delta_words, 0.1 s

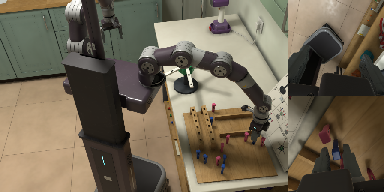R 452 1293 1061, -1 100 0, -63 0 -77, 26. L -268 1090 1694, 0 100 0, 96 0 28, 94. Base. Camera 1363, -5 68 73, 100 7 0

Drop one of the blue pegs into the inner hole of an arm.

R right 0 tipaway 0 L right 0 B500500500
